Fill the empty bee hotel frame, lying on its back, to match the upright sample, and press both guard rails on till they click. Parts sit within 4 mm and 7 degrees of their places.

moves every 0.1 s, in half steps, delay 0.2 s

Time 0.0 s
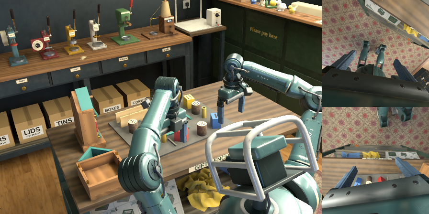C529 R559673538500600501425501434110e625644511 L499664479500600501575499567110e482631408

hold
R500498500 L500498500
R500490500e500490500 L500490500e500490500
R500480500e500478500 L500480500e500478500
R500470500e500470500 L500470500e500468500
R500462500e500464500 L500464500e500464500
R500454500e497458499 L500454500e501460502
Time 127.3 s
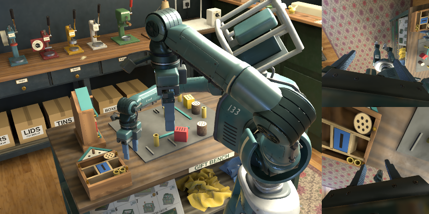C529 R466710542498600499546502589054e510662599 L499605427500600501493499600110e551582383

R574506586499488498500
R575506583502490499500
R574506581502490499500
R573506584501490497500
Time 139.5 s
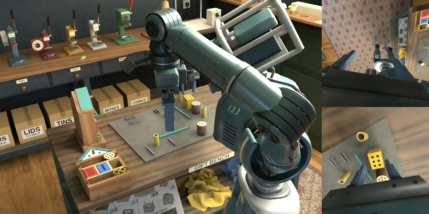C529 R529712678500600500595500532054e569628622 L499605427499600500493499600110e551582383

R500504500
R503516501502500499500
R503530501504500498500
R502534499
R500532500
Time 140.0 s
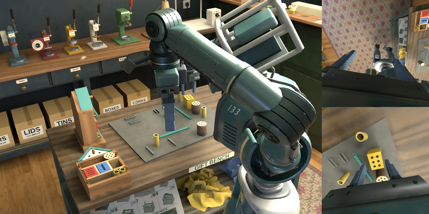C529 R530715678500600501595499532054e568628622 L499605427499600500493499600110e551582383

R501518502
R500506500
hold
R500500500502500499460
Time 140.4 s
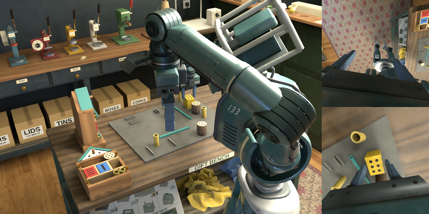C529 R530720678501600502595499532054e567630623 L499605427499600500493500600110e551582383

R500500500500500500460
R500500500500500500460
R500500500500500500460
R500500500500500500490
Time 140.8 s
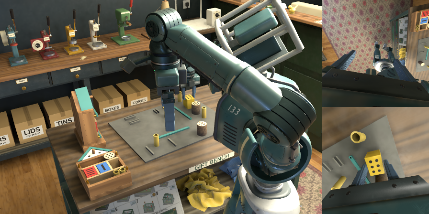C529 R530720678501600502595499532043e567630623 L499605427499600500493500600110e551582383

R500500500500500500490
R500496500500498500490
R500478500
R499456498e521486496
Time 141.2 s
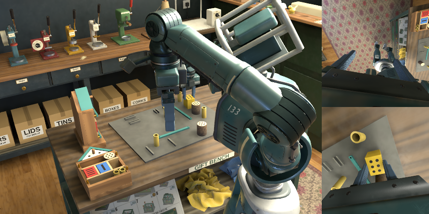C529 R530720678501600502594498533042e567630623 L499605427499600500493500600110e551582383

R496436493e528476493
R491426482e528470493
R483430466e529468490
R471440447
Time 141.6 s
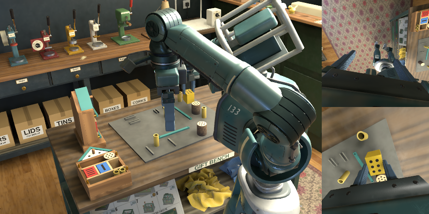C529 R529707676501600503594498533042e572625621 L499605427499600500493500600110e551582383

R459462427499498498500
R451482415
R447494408497498499500
R446498406498496501500
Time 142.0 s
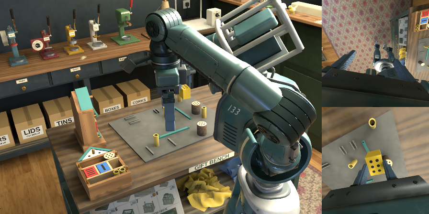C529 R518698659501600503594498534042e576618619 L499605427499600500493500600110e551582383

R446500406
R446500406498498501500
R446500406e481514507
R446500406498498501500
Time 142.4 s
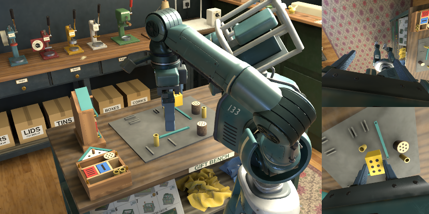C529 R508698641501600502593498536042e574617619 L499605427499600500493500600110e551582383

R446500406500496500500
R446502406
R445502404498496501500
R445500407
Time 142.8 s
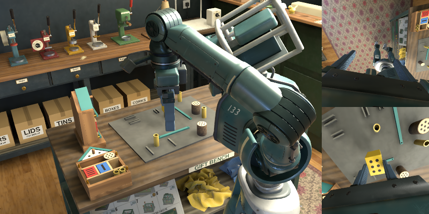C529 R496699621501600502593498537042e567622621 L499605427499600500493500600110e551582383

R445500409500498500500
R445500407500498500500
R444500405500496500500
R445500407
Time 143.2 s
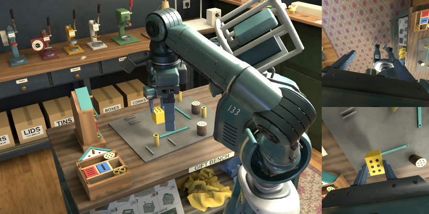C529 R484699600501600501592499539042e554636623 L499605427499600500493500600110e551582383

R446500406498496501500e412578472
R445500407
R445500407501498502500
R446500406501496502500
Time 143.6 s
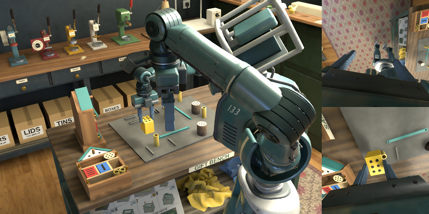C529 R471700580500600500591499541042e535654617 L499605427499600500493500600110e551581383

R446500406
R445500404e416514439
R445500404500498500500e421492441
R445498407498496501500e426488436
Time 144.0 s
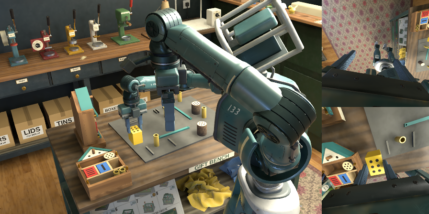C529 R458700557500600501590499543042e515662604 L499605427499600500493500600110e551582383

R445500409
R450500413498498501500e439494428
R461500430e454482445
R471500452501498502500e470484462
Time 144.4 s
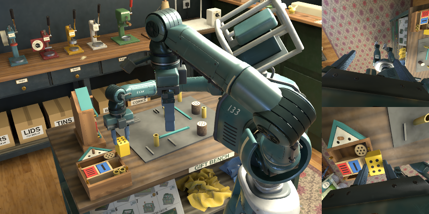C529 R448700539501600500590499544042e500661589 L499605427499600500493500600110e551582383

R486500476
hold
hold
hold
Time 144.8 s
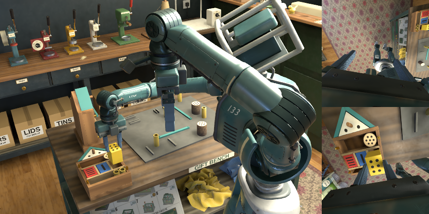C529 R444700533500600500589500545042e496658584 L499605427499600500493500600110e551582383

R500510500
R498522501
R498522501
R500518500
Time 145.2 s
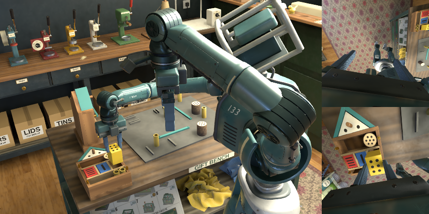C529 R444703533500600500589500545042e496659584 L499605427499600500493500600110e551582383

R500514500
R500510500
R497508499
R496510497
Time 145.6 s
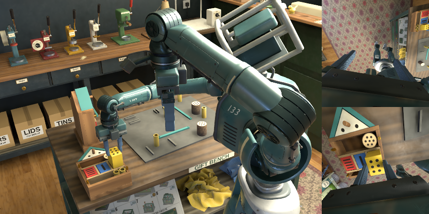C529 R444706533500600500589500545042e497661584 L499605427499600500493500600110e551582383

R497514499
R500518500
R500528500
R500538500
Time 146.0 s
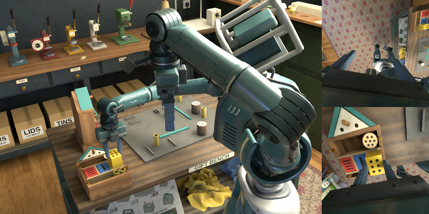C529 R443709533500600500589500545042e497662583 L499605427499600500493500600110e551582383

R500542500
R500536500
R500520500
R500506500
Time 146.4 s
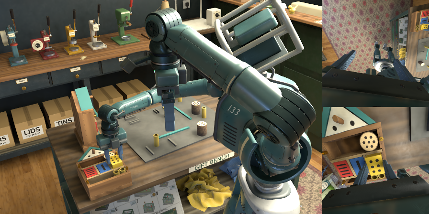C529 R443717533500600500589500545042e498665583 L499605427499600500493500600110e551582383

hold
hold
R500500500500500500510
R500500500500500500508
hold
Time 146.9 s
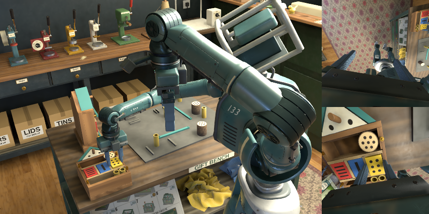C529 R443718533500600500589500545046e498666583 L499605427499600500493500600110e551582383

hold
R500496500500500500485
R501480502
R505464506
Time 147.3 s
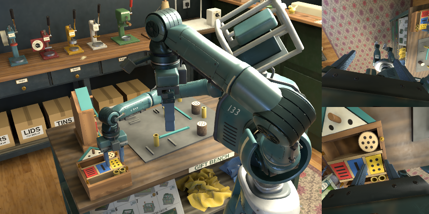C529 R443718533500600500589500545041e498665583 L499605427499600500493500600110e551582383

R520460526500498500500
R538466548500494500500
R551480566500490500500
R559496573499490498500
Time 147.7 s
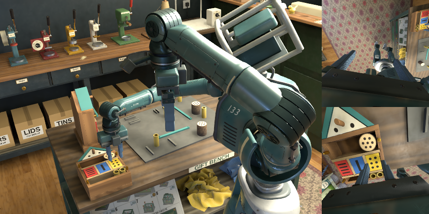C529 R447710538499600500588500547035e501662589 L499605427499600501493499600110e551582383

R562504579499490498500
R563506581499488498500
R563506581500488500500
R563506581500490500500
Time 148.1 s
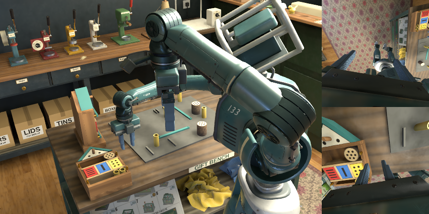C529 R459710553499600500585500553035e515660605 L499605427499600501493499600110e551582383

R563506581499490498500
R562506579499488498500
R561506577499488498500
R557506574499490498500
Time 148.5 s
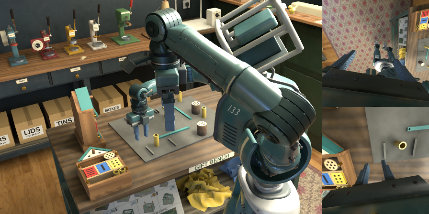C529 R474711572499600500579501561035e534652618 L499605427499600501493499600110e551582383

R545504558500492500500
R531502540
R516502519502498499500
hold
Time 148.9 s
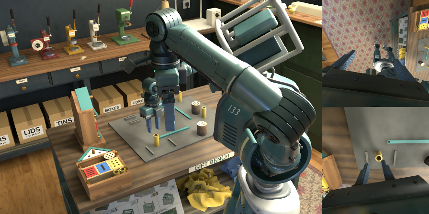C529 R485711585499600500575501566035e548643622 L499605427499600500493499600110e551582383

R500500500
hold
R498502501
R495520498
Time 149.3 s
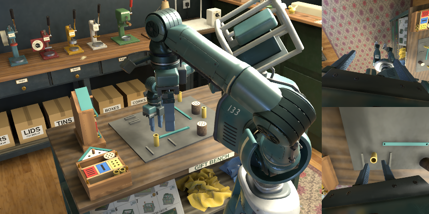C529 R485711586500600500575500566035e549642623 L499605427499600500493500600110e551582383

R491538496
R494544496
R497538499
R500522500
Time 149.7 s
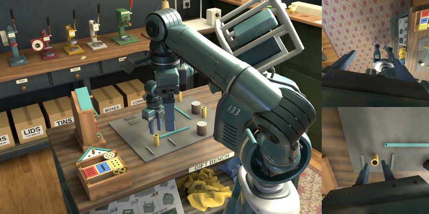C529 R484718585500600500575500566035e547645622 L499605427499600500493500600110e551582383

R500508500498500501500
hold
R500500500500500500465
hold
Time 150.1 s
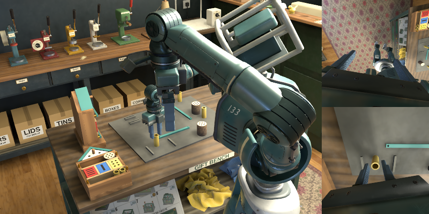C529 R484721586500600500575500566035e546646622 L499605427499600500493500600110e551582383

hold
hold
hold
hold
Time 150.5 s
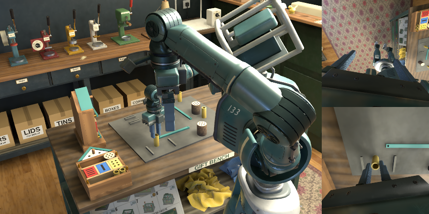C529 R484721586500600500575500566023e546646622 L499605427499600500493500600110e551582383

R500496500
R500478500
R500458500
R497440495
R492428488499498498500
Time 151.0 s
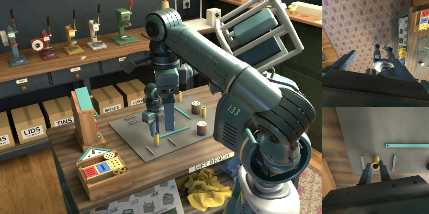C529 R484716585500600500575500566023e547645622 L499605427499600500493500600110e551582383

R482428473501496497500
R473436455502494499500
R462454436500492500500e434528479
R451474424500492500500e414534467
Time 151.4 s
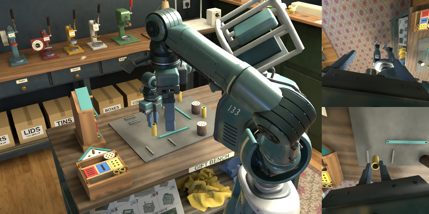C529 R480701580500600500573500568023e542646621 L499605427499600500493500600110e551582383

R445490416500490500500
R445500411500490500500
R444502410501490502500
R444502410501490502500
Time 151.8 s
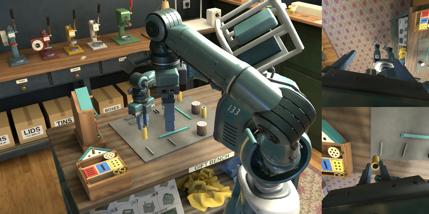C529 R467698559501600500568500574023e523654612 L499605427499600500493500600110e551582383

R444502410501490502500
R444502410501490502500
R444502410498490501500
R445502411498490501500
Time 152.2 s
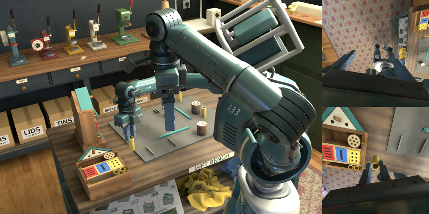C529 R455699539501600500562499579023e505659596 L499605427499600500493500600110e551582383

R445502413501490502500
R446502415501490502500
R458502434499494503500
R471502454499496503500
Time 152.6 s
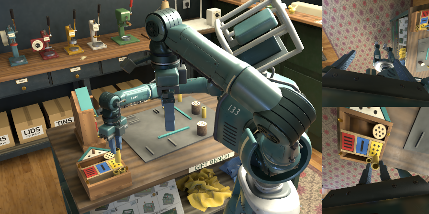C529 R444700523501600501557499582023e492658577 L499605427499600500493500600110e551582383

R485500479
R495500494498498501500
hold
hold
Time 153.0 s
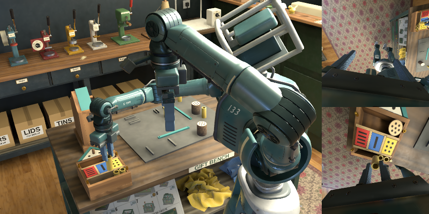C529 R440700517500600500555500584023e490658571 L499605427499600500493500600110e551582383

R499506498
R498512496499500498500
R496516497
R496516497499500498500
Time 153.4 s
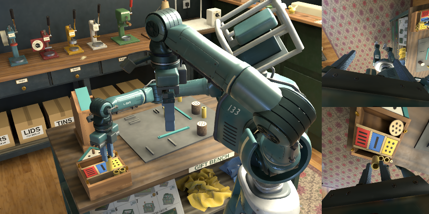C529 R440701516500600500555500584023e490658570 L499605427499600500493500600110e551582383

R498518496
R499522498
R499518503
R497514504
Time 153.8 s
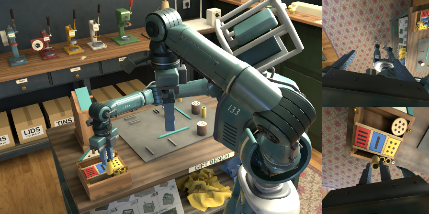C529 R439705516501600499554500584023e490660569 L499605427499600500493500600110e551582383

R499514503
R500518500
R502528499
R504538500
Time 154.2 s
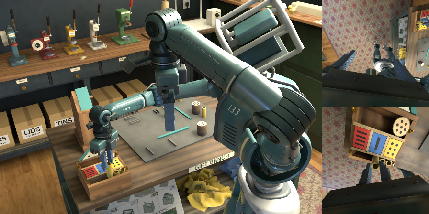C529 R439710516501600499555500584023e490661570 L499605427499600500493500600110e551582383

R503542501
R500536500
R499522498
hold
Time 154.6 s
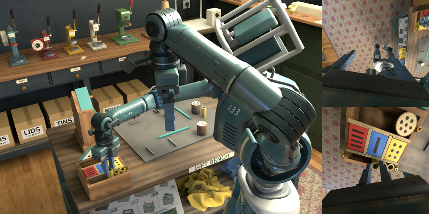C529 R440718516501600499554500584023e492665570 L499605427499600500493500600110e551582383

R500500500
hold
R500500500500500500510
R500500500500500500508
hold
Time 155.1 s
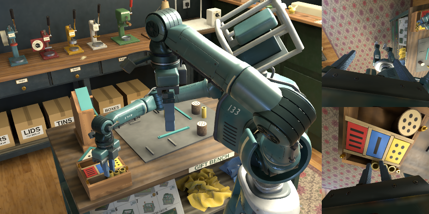C529 R440718516501600499554500584028e492665569 L499605427499600500493500600110e551582383

hold
R500496500500500500504
R501478502
R506460508
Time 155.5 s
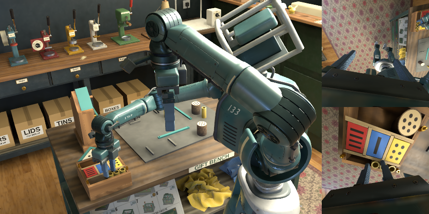C529 R440718516501600499554500584034e492665570 L499605427499600500493500600110e551582383

R524458530500494500500
R543468555500488500500
R558482572499484498500
R566494579499482498500
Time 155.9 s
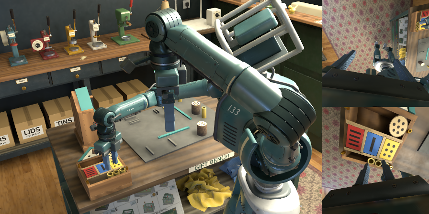C529 R445710522501600499551500586035e494663578 L499605427499600501493499600110e551582383

R568502582502480499500
R569504584502480499500
R569504584499480498500
R570504586499480498500
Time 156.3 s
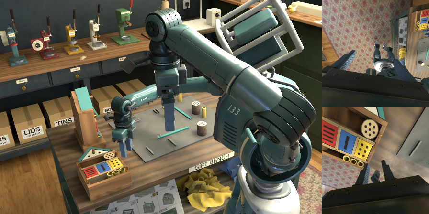C529 R459709540500600500538500593035e507662597 L499605427499600501493499600110e551582383

R572504585499480498500
R571504583500480500500
R568504582500482500500
R569504584502482499500
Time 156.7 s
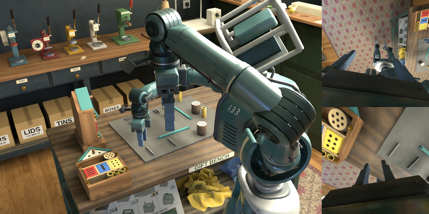C529 R477709561500600499522501598035e526656613 L499605427499600501493499600110e551582383

R568504582499482498500
R568502582499480498500
R569502584500480500500
R569504584500482500500
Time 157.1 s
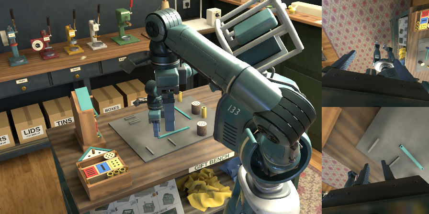C529 R490710577501600500509500600035e548643622 L499605427499600501493499600110e551582383

R568504582500482500500
R568502582500482500500e590434488
R569502584500480500500e585442482
R568504582500480500500e573448477
